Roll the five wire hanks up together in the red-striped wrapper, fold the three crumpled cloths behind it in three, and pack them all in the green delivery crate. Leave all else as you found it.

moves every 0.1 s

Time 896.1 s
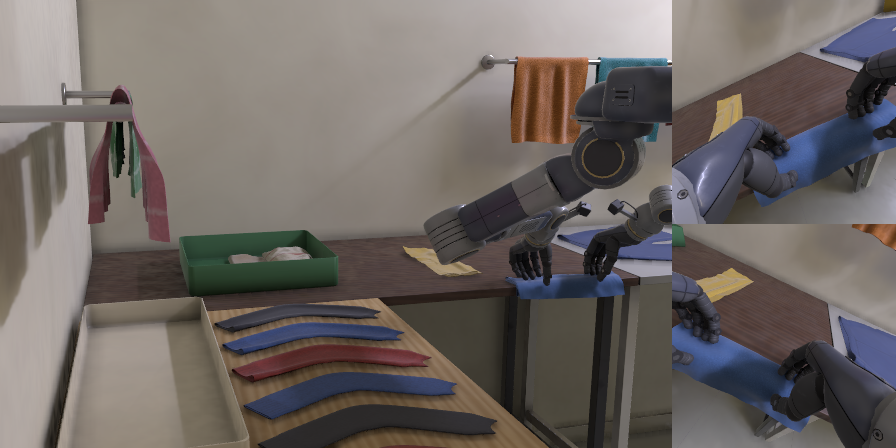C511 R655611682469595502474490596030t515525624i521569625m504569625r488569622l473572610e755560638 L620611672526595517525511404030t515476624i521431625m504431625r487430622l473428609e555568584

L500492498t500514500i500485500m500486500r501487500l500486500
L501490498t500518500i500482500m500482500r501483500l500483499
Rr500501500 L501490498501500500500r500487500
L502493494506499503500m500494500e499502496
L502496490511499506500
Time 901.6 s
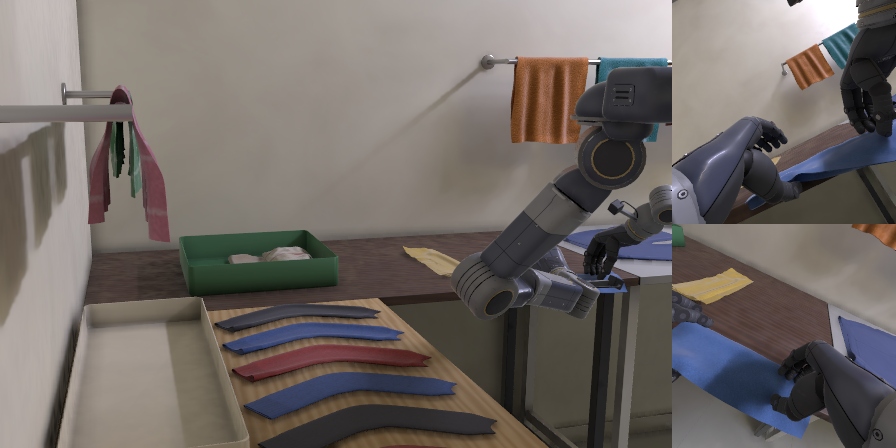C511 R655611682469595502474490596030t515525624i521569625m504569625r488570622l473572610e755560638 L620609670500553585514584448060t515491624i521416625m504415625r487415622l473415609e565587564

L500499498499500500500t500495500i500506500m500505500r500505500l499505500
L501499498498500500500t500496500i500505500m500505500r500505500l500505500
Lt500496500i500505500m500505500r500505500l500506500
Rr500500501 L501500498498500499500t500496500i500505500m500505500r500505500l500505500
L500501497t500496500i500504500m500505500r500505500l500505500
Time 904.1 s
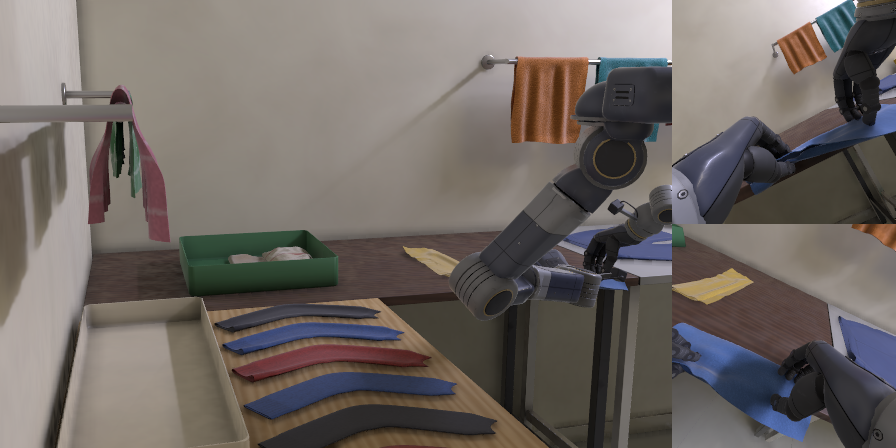C511 R655611682469595502474489596030t515525624i521569625m504569625r487570622l473572610e755560638 L621613666502566575518573434000t515464626i522448626m504450627r487453622l473451609e564586562

Lt501482494i499510497m501507497
Rr500500499 Lt502476491i498512495m501508496
Lt502476491
L500500499499500500500
Rr501500500
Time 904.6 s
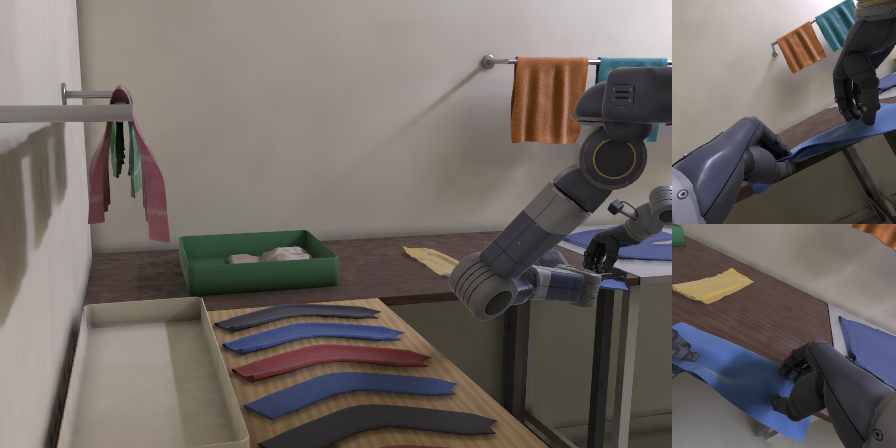C511 R655611682469595502474490596030t515525624i521569625m504569625r487570621l473572610e755560638 L621613666502567574517573434000t514463626i520447626m504450627r487453622l473451609e564586562

hold
hold
R500496499t500493500i500507500m500507500r500507501l500507500
R500492498t500484500i500516500m500515500r500516501l500515500
R500490498t500482500i500518500m500517500r500520500l500516499
R501491497501500500500i500512500r500512499 L500499499
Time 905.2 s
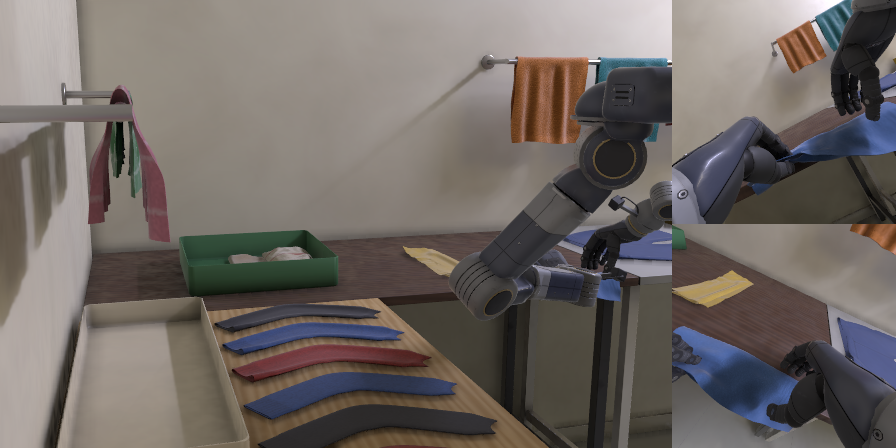C511 R655608681469595502474490596062t515509624i521586625m504585625r488588622l473588609e755559639 L621613666502567574518573434000t514463626i520447626m504450627r487453622l473451609e564586562

R502493493506500502500e505504493
R503496489512500503500i500501500l500502500e509516483
R504498486515500504500l499500500e509524476
R504498486515500504500l499500500
R503498486515500504500l500501500
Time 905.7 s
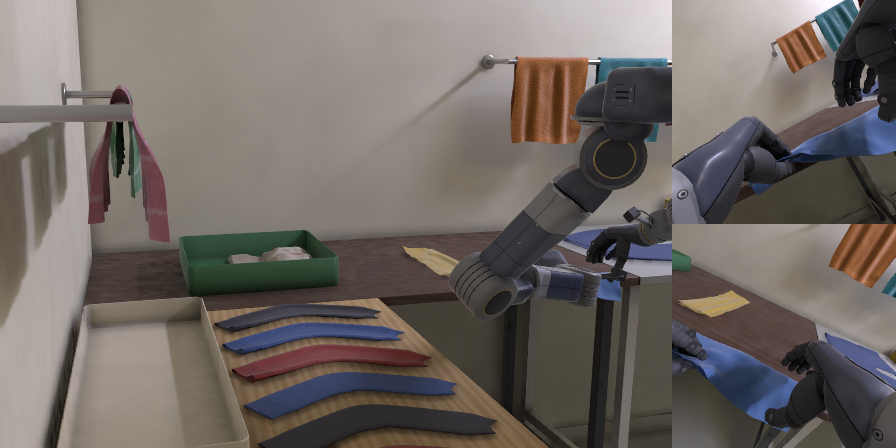C511 R657606676464590524476466591068t515505624i521588625m504588625r488589621l473588610e760568629 L621613666502567574517573434000t514463626i520447626m504450627r487453622l473451609e564586562

R503499487515500504500
R503504488516500504500e505525464
R504509489516501504500e503524461
R503512489516500504500
R502513490517500504500
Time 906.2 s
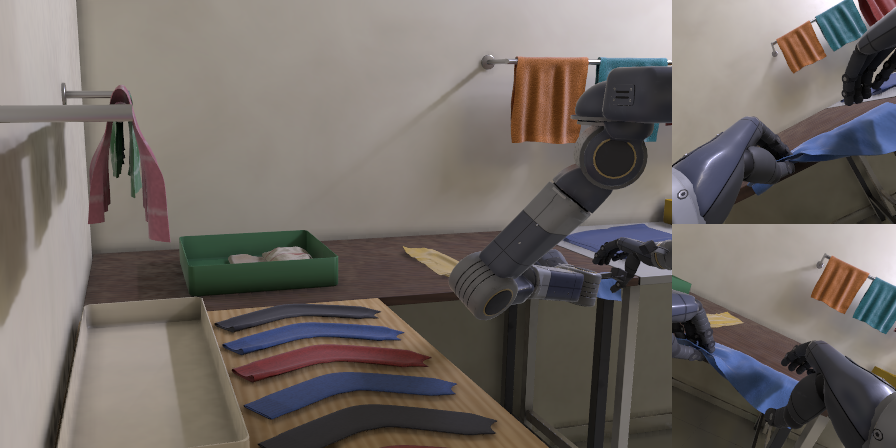C511 R658610671457576549480440577068t515505624i521588625m504588625r488589621l473591609e762581609 L621613666502567574517573434000t514463626i520447626m504450627r487453622l473451609e564586562

R503513490517500504500
R502512491516500504500
R500512497514499504500
R498511505513499503500
R497511509512500503500
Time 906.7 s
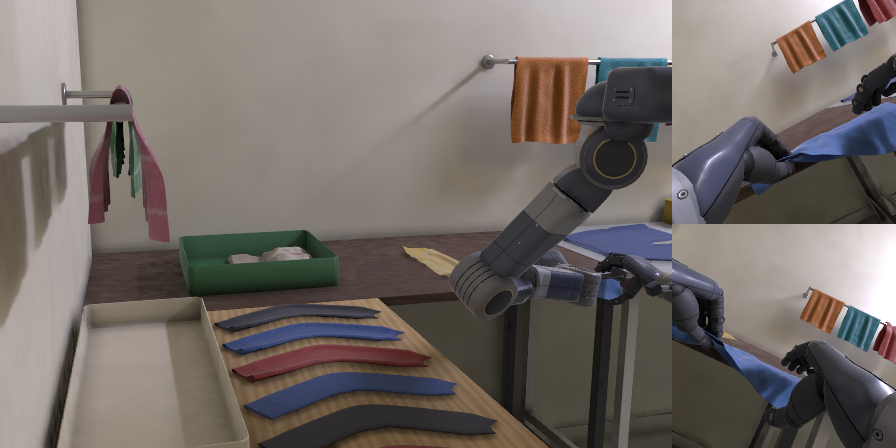C511 R659616670453559565484421560068t515505624i521588625m504588625r488589621l473591609e760587600 L621613666502567574517573434000t514463626i520447626m504450627r487453622l473451609e564586562

R497510509510500503500
R497505511506500502500
R496501514
R496500515501500500500e492505502
R496500515
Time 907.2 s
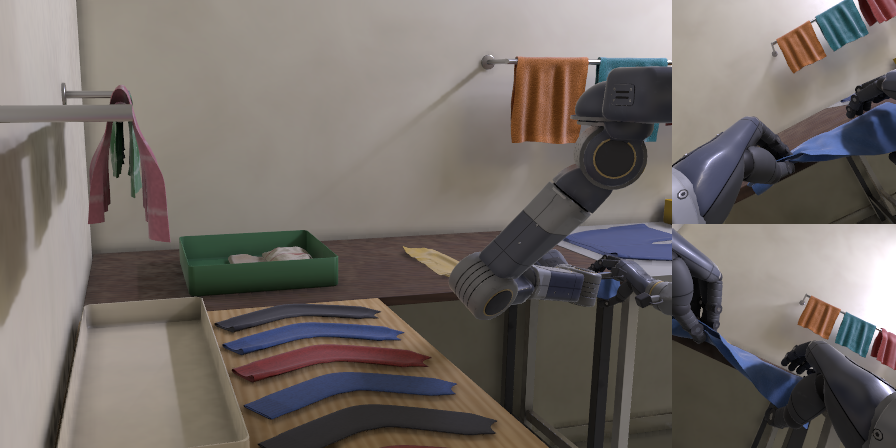C511 R656619678451550571487415551068t515505624i521588625m504588625r488589621l473591609e754590603 L621613666502567574518573434000t514463626i520447626m504450627r487453622l473451609e564586562

R497500515
R497500514
R498500508
hold
hold
hold
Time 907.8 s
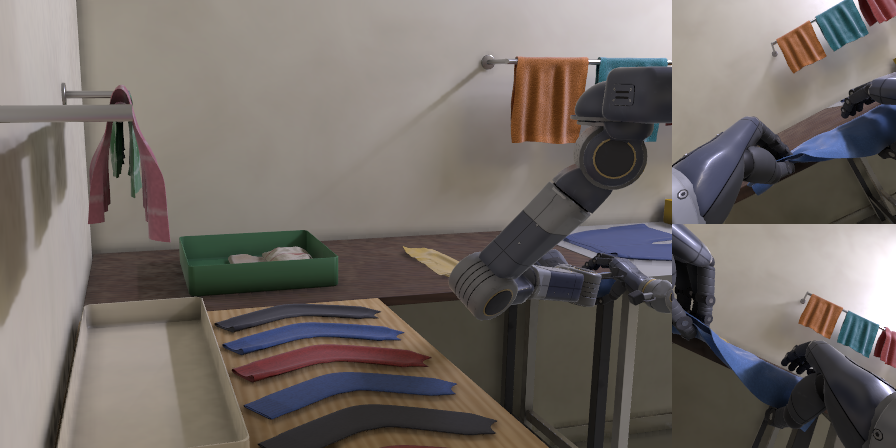C511 R655619683451551571487415551068t515505624i521588625m504588625r488589621l473591609e752591605 L621613666502567574518573434000t514463626i520447626m504450627r487453622l473451609e564586562

hold
R500499503
R499497505
R499494502
R500491499
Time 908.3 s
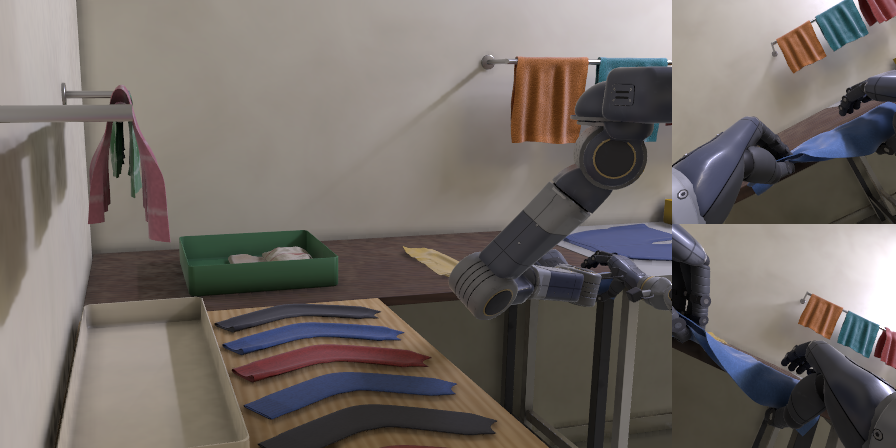C511 R655617684451551571487415551068t515505624i521588625m504588625r488589621l473591609e751591606 L621613666502567574518573434000t514463626i520447626m504450627r487453622l473451609e564586562

R501492495
R502493492
R503494490
R503493489
R502491491
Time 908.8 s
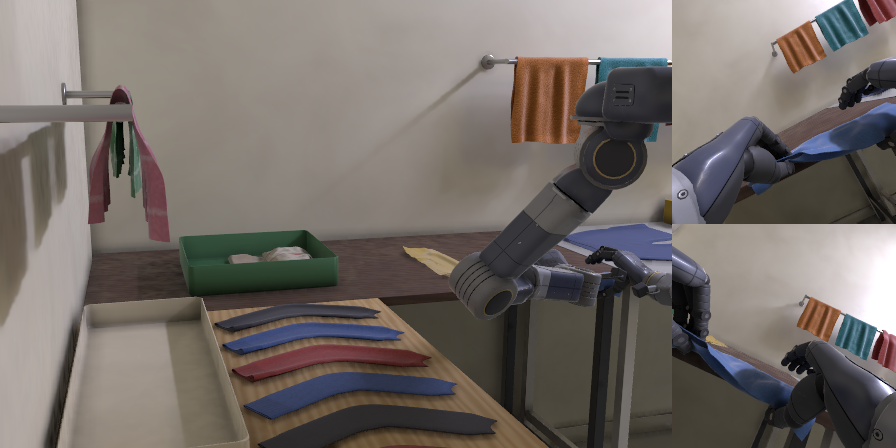C511 R656613680451551571487415551068t515505624i521588625m504588625r488589621l473591609e754589604 L621613666502567574518573434000t514463626i520447626m504450627r487453622l473451609e564586562

R502490493e504499493
R501491495
R501493497
R500494498
R500494498
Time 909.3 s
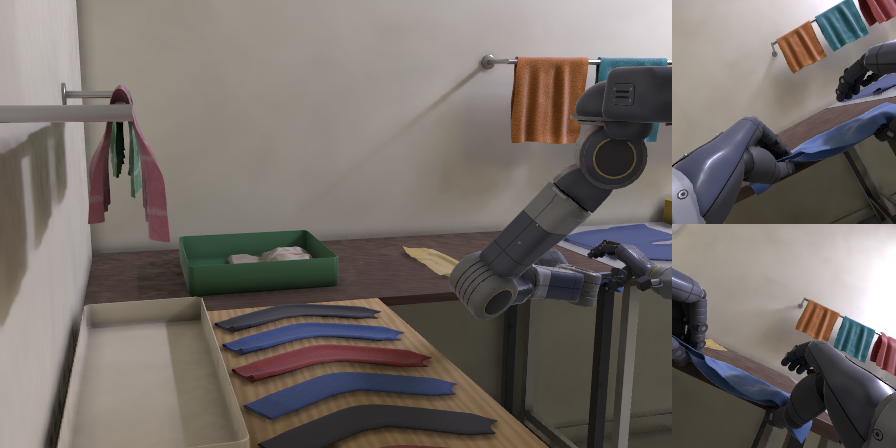C511 R656609678451551571487415551068t515505624i521588625m504588625r488589621l473591609e756589602 L621613666502567574518573434000t514463626i520447626m504450627r487453622l473451609e564586562

hold
hold
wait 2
R501499497
R502498495
R502497494
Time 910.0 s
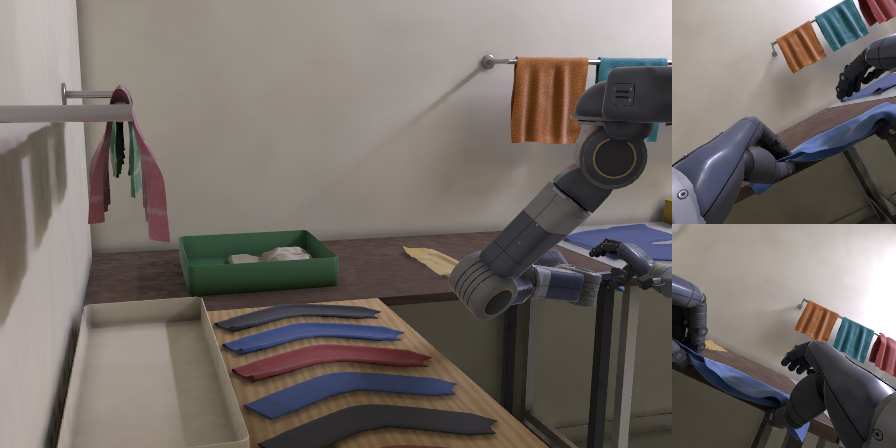C511 R657609677451551571487415551068t515505624i521588625m504588625r488589621l473591609e757588601 L621613666502567574518573434000t514463626i520447626m504450627r487453622l473451609e564586562

R501497494
hold
R500500498
hold
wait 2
R501499499499500500500t500504500i500496500m500496500r500495500l500495501
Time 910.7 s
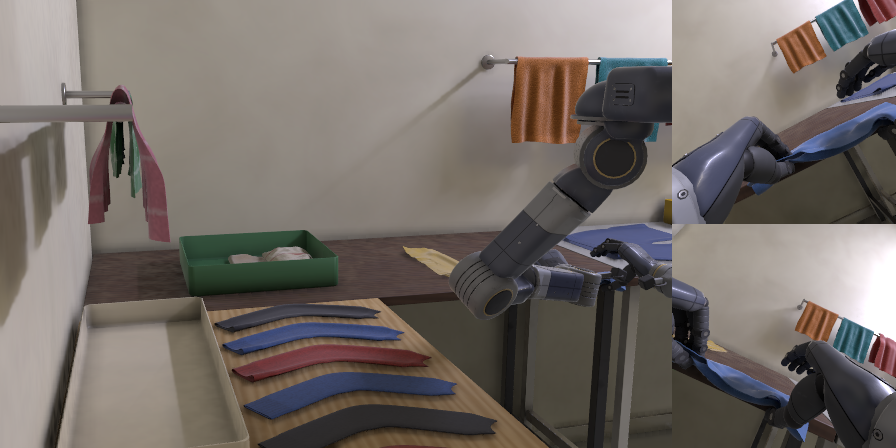C511 R657608676451550571487415551068t515505624i521588625m504588625r488589621l473591609e757588601 L621613666502567574518573434000t514463626i520447626m504450627r487453622l473451609e564586562

R502500499t500505500i500495500m500495500l500494501
R502500498499500499500t500505500i500495500m500495500r500495500l500495500
R501500498498500499500t500505500i500495500m500495500r500495500l500496500
R501500498t500505500i500495500m500495500r500495500l500496500
R502500499499500500500t500504500i500495500m500495500r500495500l499496500
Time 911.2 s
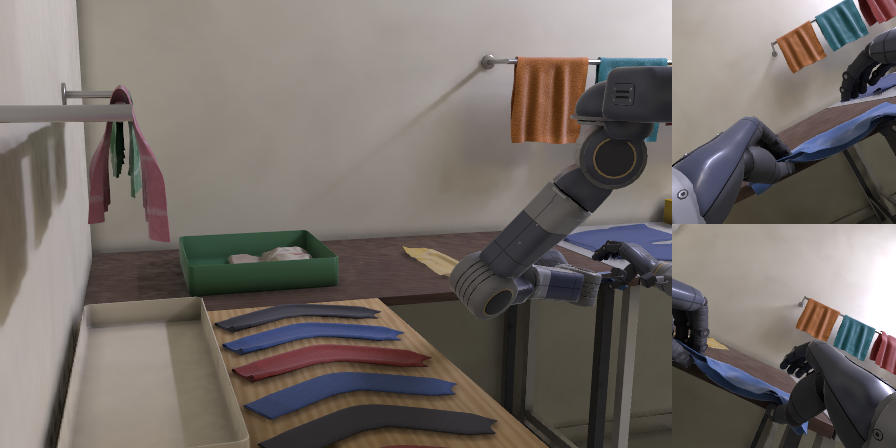C511 R657609675451553570486417554053t515512624i521580625m504580625r488581621l473582609e758587601 L621613666502567574518573434000t514463626i520447626m504450627r487453622l473451609e564586562

R501501498498500500500t500504500i500495500m500495500r500495500l499496500
R501501498498500499500t500504500i500495500m500495500r500495500l500496500
R501501498498500499500t500504500i500495500m500496500r500495500l500496500
R501502498498500499500t500504500i500495500m500496500r500495500l500496500
R500502498498500500500t500504500i500495500m500496500r500495500l500496500
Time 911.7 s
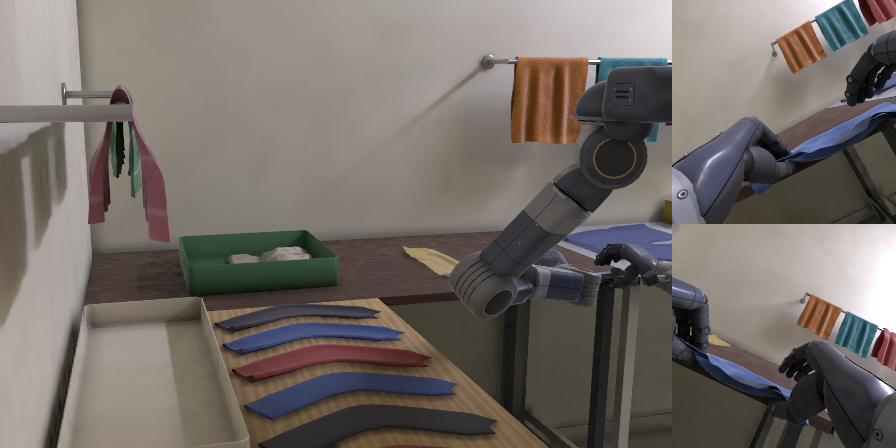C511 R658610675452556568485419557040t515518624i521573625m504573625r488573621l472576609e759587600 L621613666502567574518573434000t514463626i520447626m504450627r487453622l473451609e564586562

R500501498498500500500t500504500i500495500m500496500r500496500l500496500
R500501498498500499500t500504500i500495500m500496500r500496500l500496500
R501502498498500499500t500505500i500495500m500496500r500496500l500495500
R501502498498500500500t500505500i500495500m500496500r500496500l500495500
R501501498498500500500t500505500i500495500m500496500r500496500l500495500
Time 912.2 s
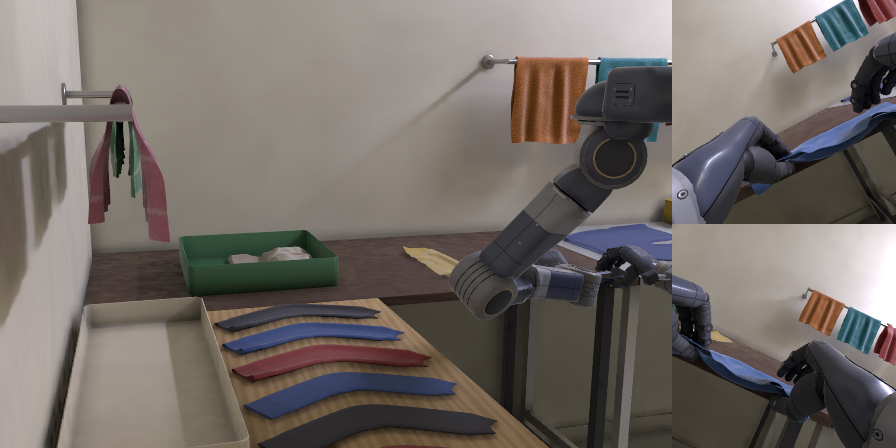C511 R658611674452559565485421560026t515525624i521565626m504566625r488567621l473569609e759587599 L621613666502567574518573434000t514463626i520447626m504450627r487453622l473451609e564586562

R501501498498500499500t500505500i500494500m500496500r500496500l500495500
R501502497498500499500t500505500i500494500m500496500r500496500l500494500
R500502497497500499500t500505500i500494500m500496500r500496500l500494500
R500501498t500505500i500494500m500496500r500496500l500494500
R501501499498500500500t500505500i500494500m500496500r500496500l500494500
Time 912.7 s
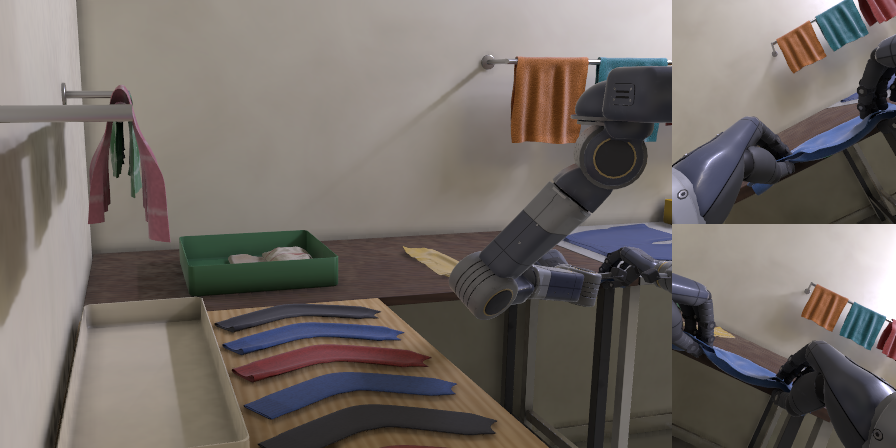C511 R658612673453563563483424563011t515532625i521556626m504560625r488560621l473560610e760587599 L621613666502567574518573434000t514463626i520447626m504450627r487453622l473451609e564586562

R501502498498500500500t500505500i500494499m500495500r500496500l500494500
R501501498498500499500t500505500i500493499m500495500r500496500l500494500
Rt500505500m500495500r500496500l500494500
R501499499499500500500t500506500m500495500r500496500l500495500
R500500499499500500500t500508499m500495500r500496500
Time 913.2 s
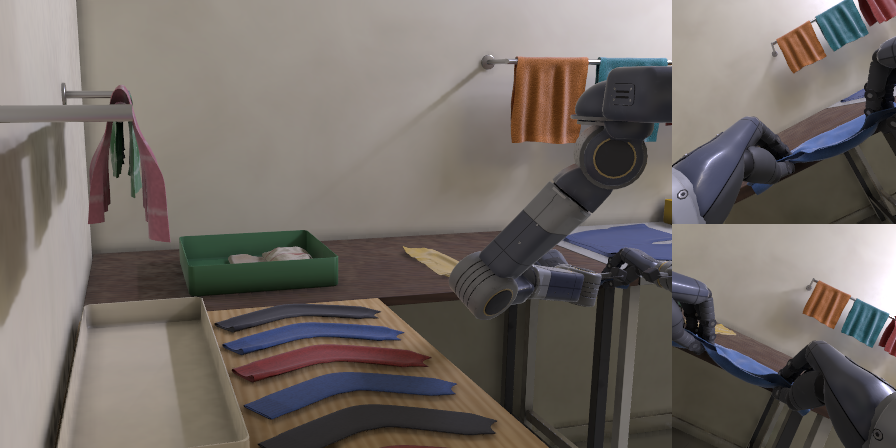C511 R659613672454565560483427566001t515536626i522551626m504553625r488554621l472550610e760586599 L621613666502567574518573434000t514463626i520447626m504450627r487453622l473451609e564586562

Rt500509499m500495500r500495500
Rt500506498i499497499m500499499r500494500
Rt500513496i499493498m500497498
Rt501519493i499489496m500495497
Rt502523492i499487495m501493497
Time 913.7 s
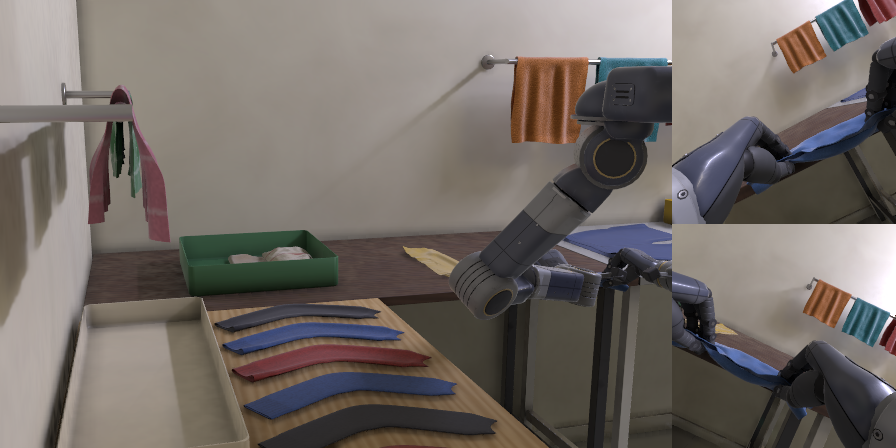C511 R659613672454565560483427566000t515538626i522551626m503552626r488547622l472549610e760587599 L621613666502567574518573434000t514463626i520447626m504450627r487453622l473451609e564586562

hold
Rt502523491
Ri497488495
hold
R500498500 L500498499500500499500
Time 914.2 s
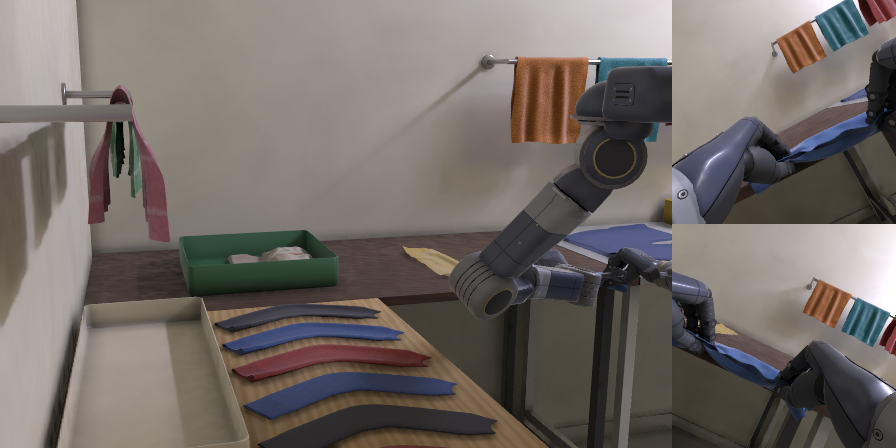C511 R659613672454565560483427566000t514538626i521551626m504551626r488547621l472549610e760587599 L621613666502567574518573434000t514463626i520447626m504450627r487453622l473451609e564586562

R500495503498499500500 L500495499499501497500
R499492506497499499500e499501500 L499491499498502496500
R498490507497498499500 L499490499498502496500
R497489507496498499500 L499489499498502496500
R498487507495499498500 L499487503495503497500
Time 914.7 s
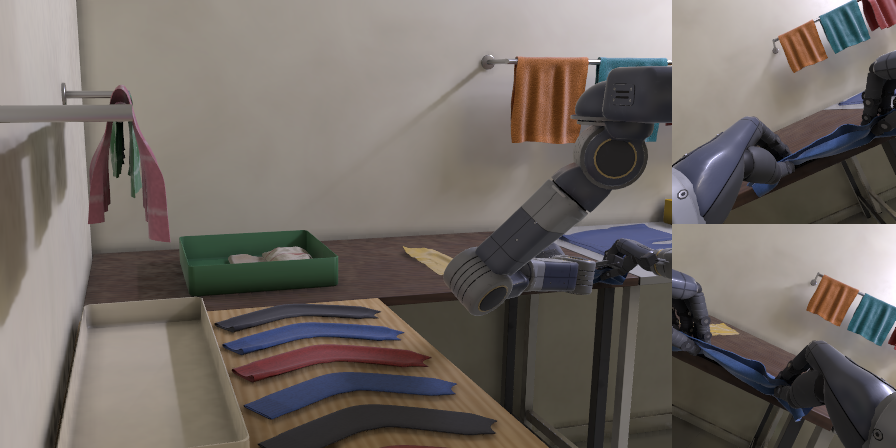C511 R658609676453570554480432570000t514538626i521551626m504551626r488547621l472549610e760586601 L621609666510570571521569430000t514463626i520447626m504450627r487453622l473451609e562584561

R498486507494499497500 L498486507493503499500
R498485507493499496500 L498485508492503500500
R498484507493500496500 L497485508492503500500
R498484507493500497500 L498484508493503499500
R498484507493499497500 L498484508493503499500
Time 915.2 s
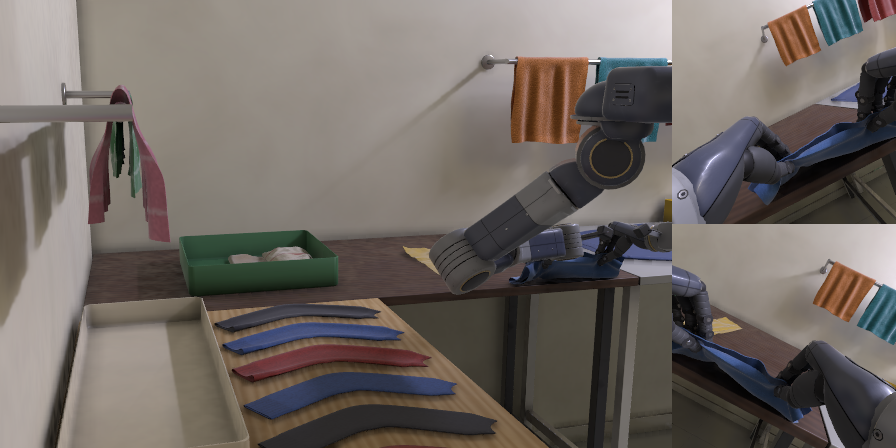C511 R657601680458579544475443578000t514538626i521551626m505551626r488547621l472549610e761578615 L620601670515579560517557420000t514463626i520447626m504450627r487453622l473451609e556577568

R498482507493498496500 L497482508491503500500e484470526
R498480507492497496500 L497480508491503500500e483463528
R498479507491497496500 L497479507491504499500
R497478507491497496500 L497479507490504499500
R497478507492496496500 L497479507490503499500
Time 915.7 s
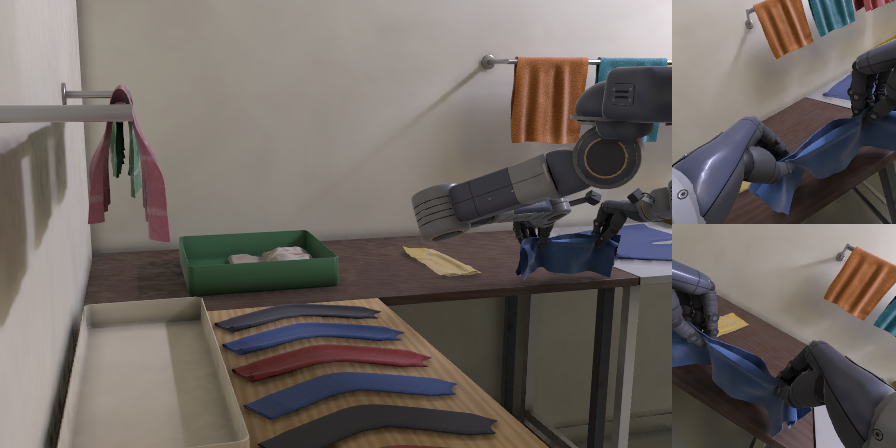C511 R655590684462588529466458584000t514538626i521551626m505551626r488547621l472549610e762559633 L619590674519588544512542410000t514463626i520447626m504450627r487453622l473451609e548558582

R497478508492497496500 L498479507491503500500
R497477507492497497500e497454520 L498477507492503500500
R498475507492497497500e496453516 L497475507492503499500
R498474507493497497500e495455512 L497475507492503498500
R497474507493497498500e494459509 L497475507492503499500
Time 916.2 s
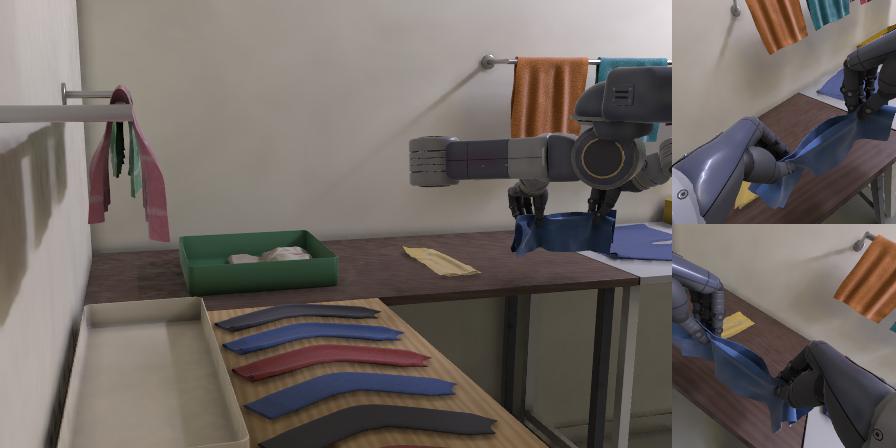C511 R654578688467593514459472587000t514538626i521551626m505551626r488547621l472549610e760535643 L617578678522593529507528404000t514462626i520447626m504450627r487453622l473451609e545535589

R497475507493497498500e493462506 L497475507492503499500e501477506
R498478506493498498500 L498478506493503499500e504466505
R499487503 L499488502
hold
R500499499500500500500
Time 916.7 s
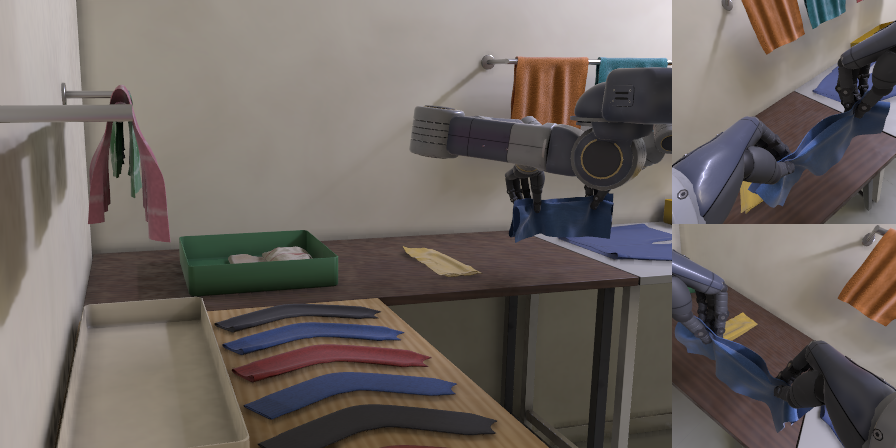C511 R653570690469595506456480587000t514538626i521551626m505551626r488547621l472549610e758522644 L617570680524595521504521402000t514462626i520447626m504450627r487453622l473451609e546522591

R500500499
hold
hold
R501500499 L500499499
hold
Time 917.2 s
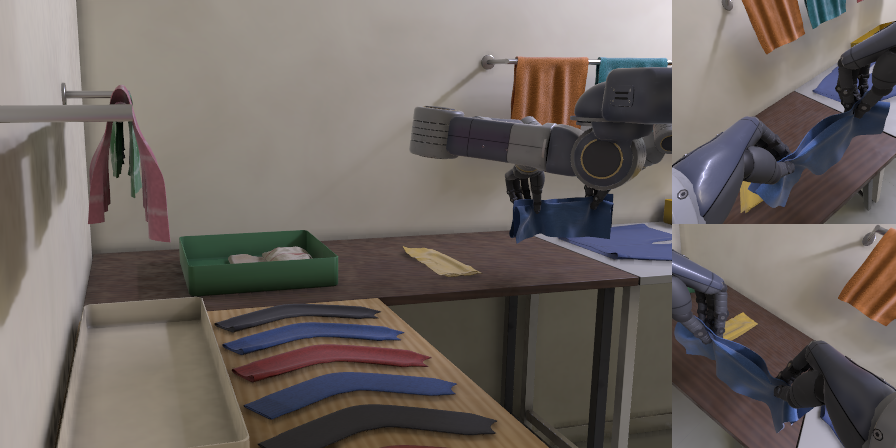C511 R653570690469595506456480587000t514538626i521551626m505551626r488547621l472549610e758523644 L616570680524595521505521402000t514462626i520447626m504450627r487453622l473451609e546522591

R501500499
hold
hold
hold
hold
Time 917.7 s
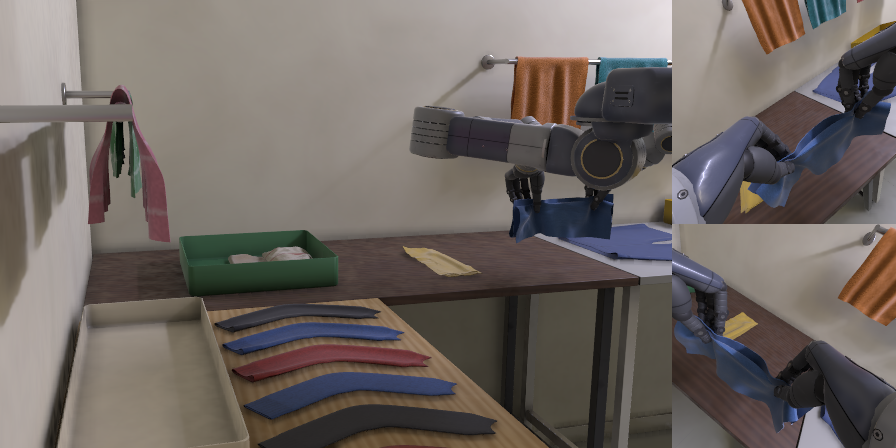C511 R653571690469595506456480587000t514538626i521551626m505551626r488547621l472549610e758523644 L616570680524595521505521402000t514462626i520447626m504450627r487453622l473451609e546522591

B503500503
B508500510
B515501519
B523501528
B530502536
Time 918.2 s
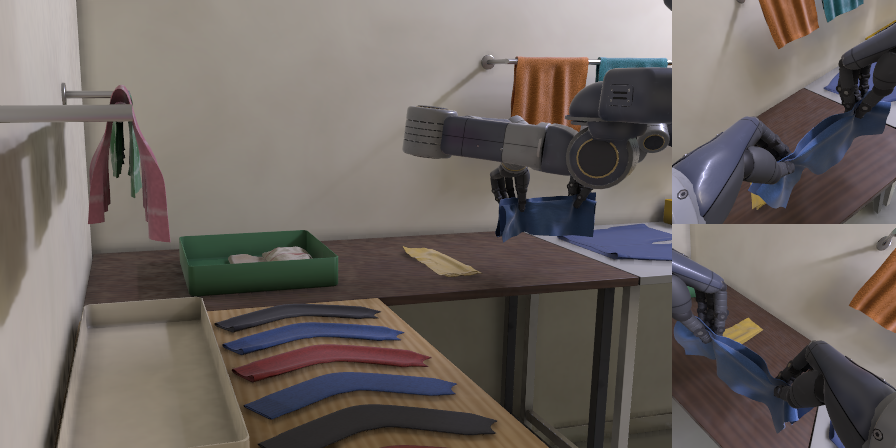C511 R642570696468595504450480584000t514538626i521551626m505551626r488547621l472549610e751523655 L606570684522595523511521403000t514462626i520447626m504450627r487453622l473451609e543522591

B536503544
B542503551
B546504557
B550505562
B553505566
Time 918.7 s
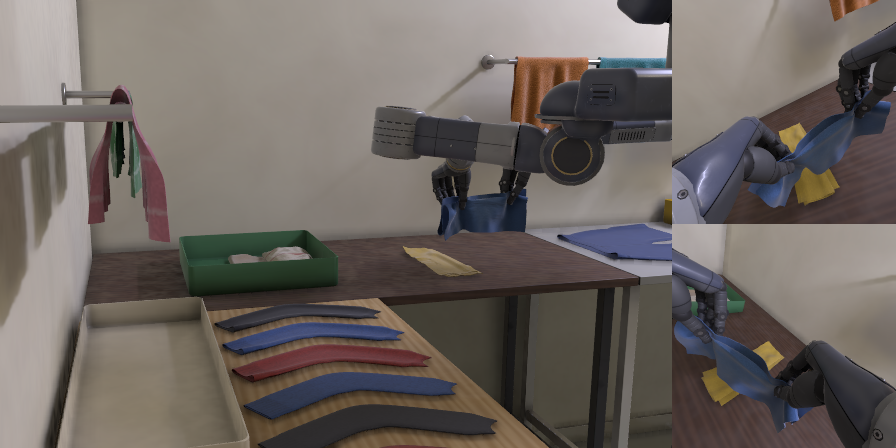C511 R602571710468595497434480572000t514538626i521551626m505551626r488547621l472549610e719523691 L570570690517595527531521407000t514462626i520447626m504450627r487453622l473451609e528522586

B556505569
B557505571
B557506571
B557506570
B555505568
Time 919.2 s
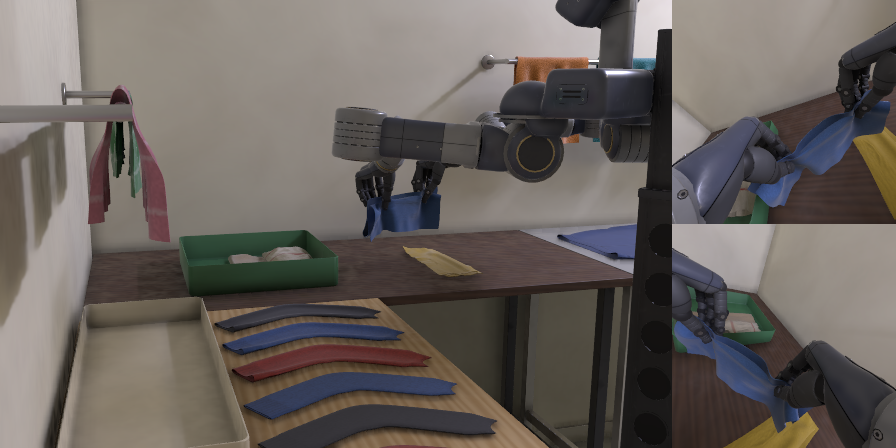C511 R549571715470595489417480552000t514538626i521551626m505551626r488547621l472549610e668523727 L523570688510595530555521419000t514462626i520447626m504450627r487453622l473451609e511522576

B553505566
B549504562
B545504556
B540503549
L501499499500500500500 B534503542
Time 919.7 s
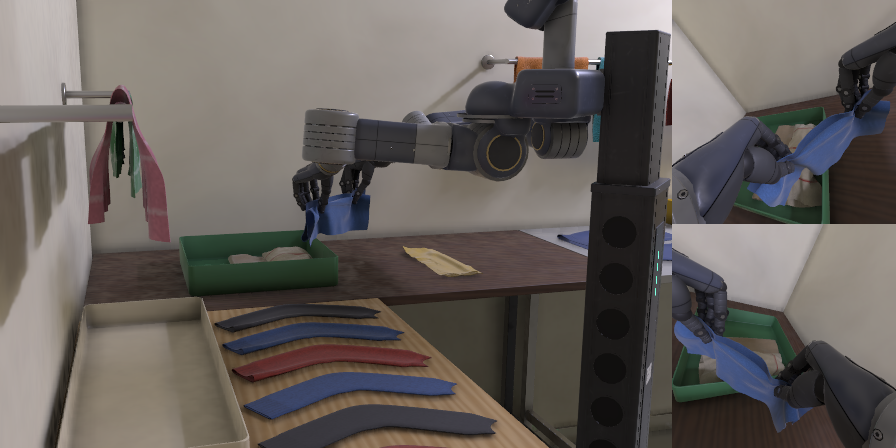C511 R510571709473595483408480534000t514538626i521551626m505551626r488547621l472549610e618523747 L490570677503595532570520431000t514462626i520447626m504450627r487453622l473451609e499522564

L501499499 B528502535
B521501526
B514500517
B506500508
hold
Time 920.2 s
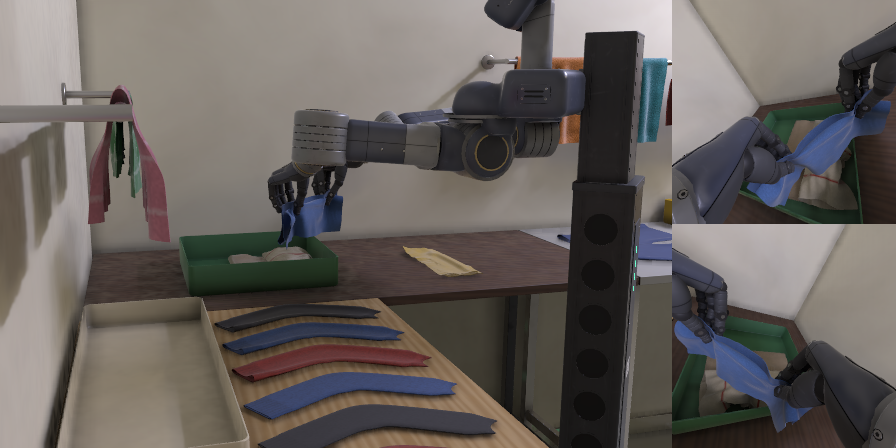C511 R493571705475595481406480526000t514538626i521551626m505551626r488547621l472549610e598523751 L476571671501595532576520438000t514462626i520447626m504450627r487453622l473451609e495522559

hold
hold
hold
hold
hold
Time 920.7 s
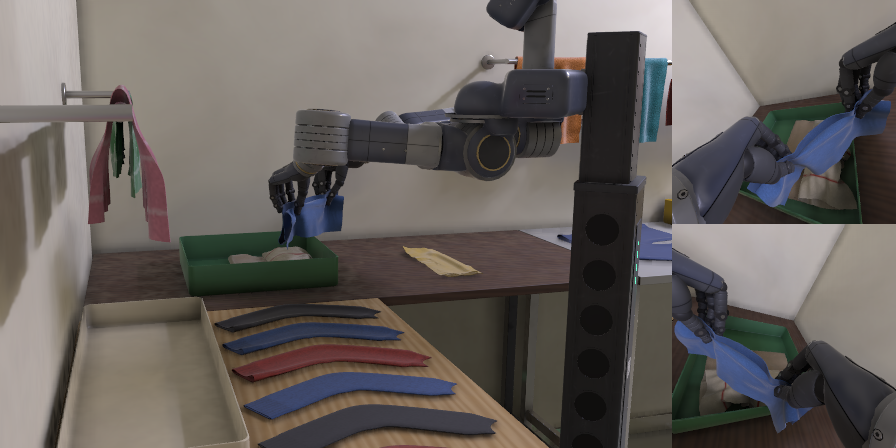C511 R494571705474595481406480526000t514538626i521551626m505551626r488547621l472549610e598523751 L476571671501595532576520438000t514462626i520447626m504450627r487453622l473451609e495522559

hold
R502498500 L502498500
R503499501 L502499501 B500500502
R503500503500501500500 L502499503500501500500 B500500504
R504500504 L503500504 B500500505
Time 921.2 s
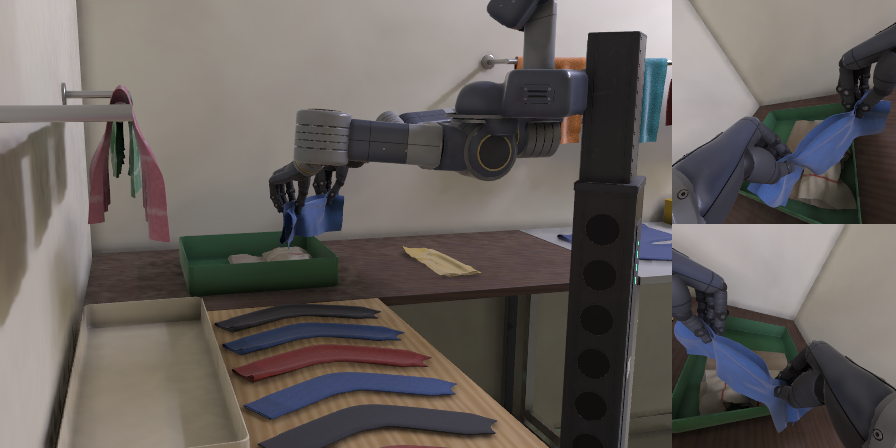C511 R494571705474595481406480526000t514538626i521551626m505551626r488547621l472549610e598523751 L477570671501595532575520438000t514462626i520447626m504450627r487453622l473451609e495522559

R505499505500501500500 L503499506500502500500 B500500507
R506499506500502500500 L504499507 B500500509
R507499507500502500500 L504499508500502500500 B500500510
R508499508500502500500 L505500510500502500500 B500500511
R509499510500503500500 L506500511500503500500 B500500513
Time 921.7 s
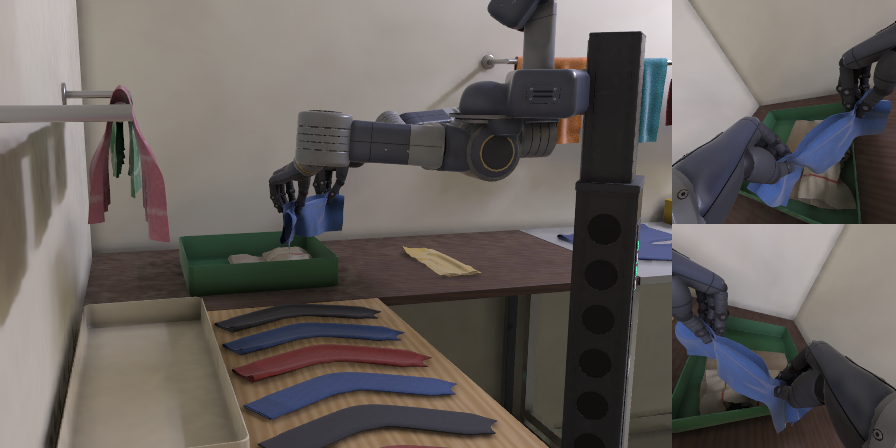C511 R494570705474595481406480526000t514538626i521551626m505551626r488547621l472549610e598523752 L477570671501595532576520438000t514462626i520447626m504450627r487453622l473451609e496523559

R510500511500503500500 L506499512500503500500 B500500515
R511500511500503500500e512498502 L506499513501503500500e497499513 B500500516
R511499512501503500500e514495502 L507499515501503501500 B500500517
R511499514501504500500 L507499516500504501500 B500500518
R512500514500504500500 L508499517500504500500 B500500519
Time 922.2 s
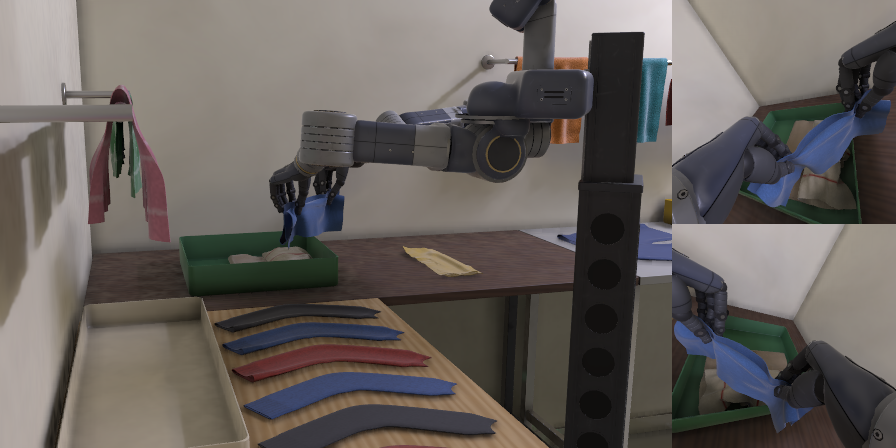C511 R494571705474595481406480526000t514538626i521551626m505551626r488547621l472549610e597522752 L477570671500595532575521437000t514462626i520447626m504450627r487453622l473451609e498523559

R513499515500504500500 L508499517500504500500 B500500520
R514499516500504500500 L509500518500504500500 B500500521
R515499516500504500500e519499501 L509499519500504500500e495500517 B500500522
R515500517500505500500e519497501 L509499519500505500500e496498518 B500500523
R515500517500505500500 L509499520500505500500e496499518 B500500523
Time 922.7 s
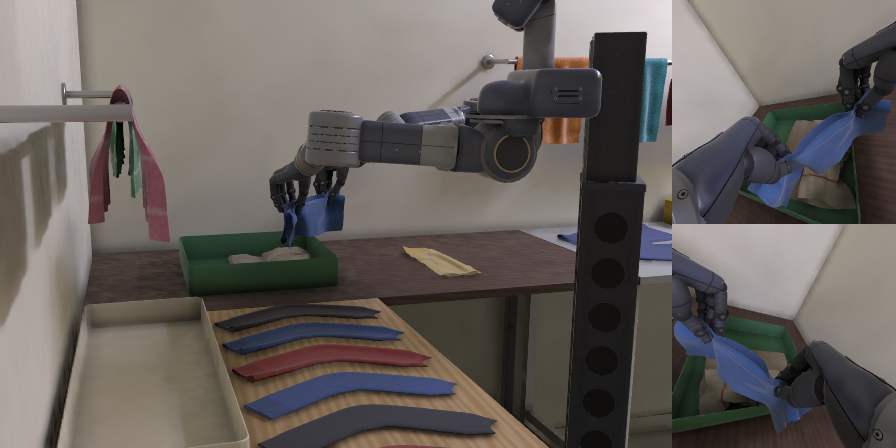C511 R494571705474595481406480527000t514538626i521551626m505551626r488547621l472549610e598522753 L477570671501595531575520437000t514462626i520447626m504450627r487453622l473451609e500523560

R515500517500505500500 L510500520501505500500e496503519 B500500523
R515499517500504500500 L510500520501505500500e496503519 B501500524
R515499517500504500500 L509499520500505500500e496502520 B501500525
R515499518500505500500 L509499521500505500500e496502520 B500500524
R516500518500505500500 L510500521500505500500e497500518 B500500524
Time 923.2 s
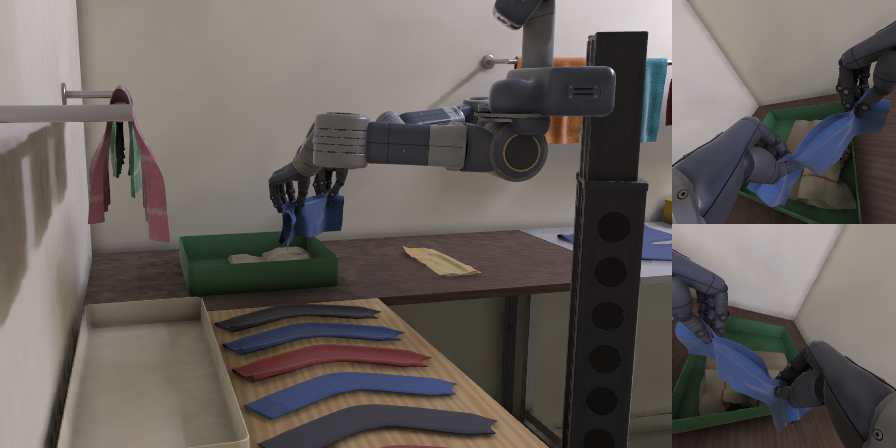C511 R494571705474595481406480527000t514538626i521551626m505551626r488547621l472549610e598522753 L477570671501595532575520437000t514462626i520447626m504450627r487453622l473451609e504524560

R516499518501505500500 L511499520501505500500 B500500524
R515499517501505500500 L510499520500504500500 B500500524
R515499517500505500500 L509499520500504500500 B500500524
R515499517500504500500 L509500519500505500500 B500500523
R514499516500504500500 L509499519500505500500 B500500523
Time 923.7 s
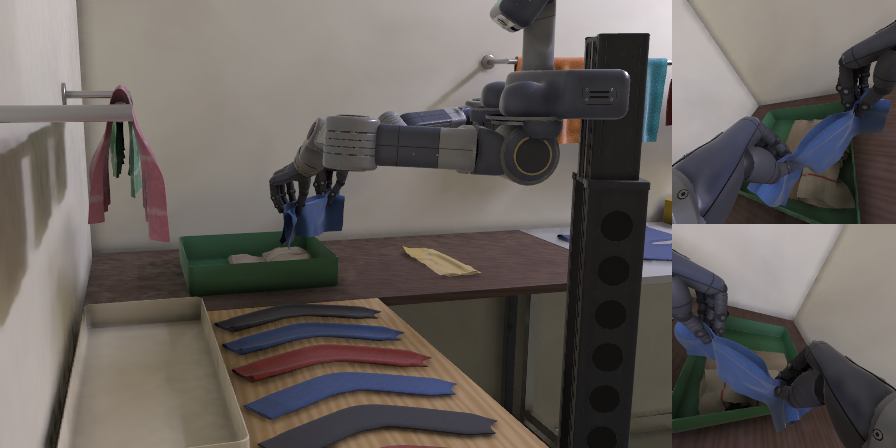C511 R494571705474595481406479526000t514538626i521551626m505551626r488547621l472549610e599522751 L477570671501595531575520437000t514462626i520447626m504450627r487453622l473451609e507524560

R514499516500505500500e519495498 L509499518501504501500e499500517 B500500522
R514499515500504500500e517495496 L508499518501504501500 B500500521
R513499514500504500500 L508499517500504500500 B500500520
R513500514500504500500 L508500516500504500500 B500500520
R512499513501503500500 L508499515500504500500 B500500518
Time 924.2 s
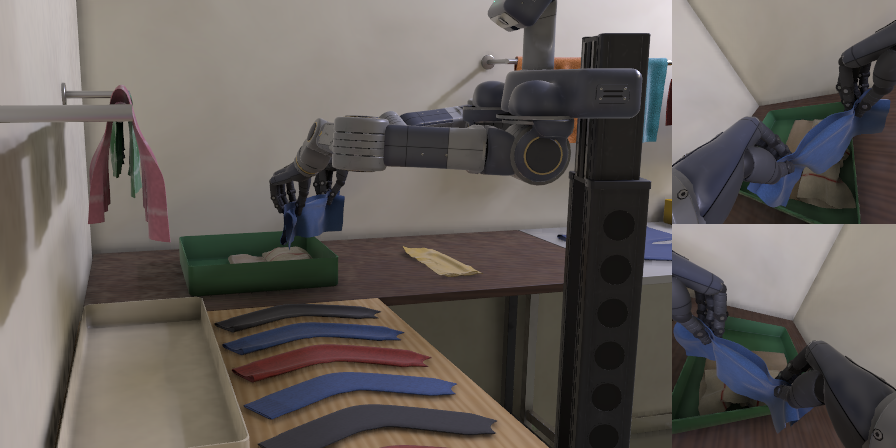C511 R494571705474595481406479527000t514538626i521551626m505551626r488547621l472549610e600522749 L477571671501595532575520437000t514462626i520447626m504450627r487453622l473451609e511525561

R511499511500503499500 L507499514500503500500 B500500517
R510499511500503500500 L507499513501503500500 B501500516
R509499511500503500500 L506499511501503500500 B501500515
R508500509500503500500 L505499510500503500500 B500500513
R508499508 L505500509e499498511 B500500511
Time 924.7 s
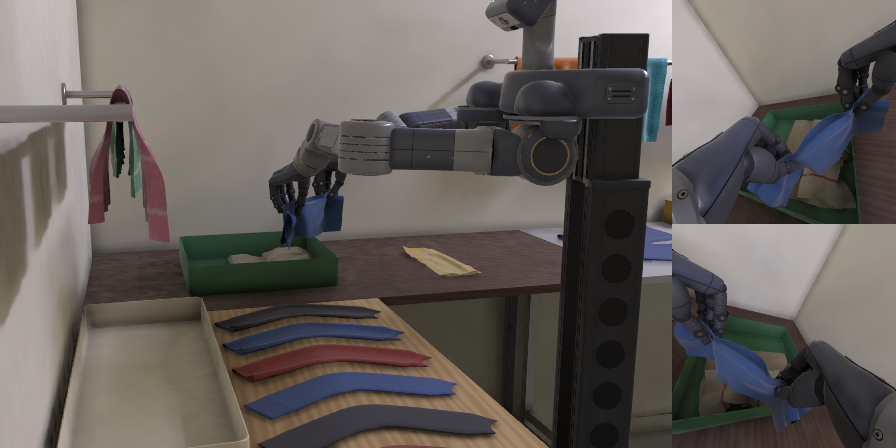C511 R494571705474595481406480526000t514538626i521551626m505551626r488547621l472549610e600521748 L476570671501595532575520437000t514462626i520447626m504450627r487453622l473451609e514526561

R508499507500502500500 L505499508500502500500e499499509 B500500510
R506499506 L504499507e499501508 B500500509
R505499504501501500500 L503499505500501500500e500500504 B500500507
R504499503501501500500 L503500503500501500500 B500500505
R503499502500501500500 L502499502 B500500504
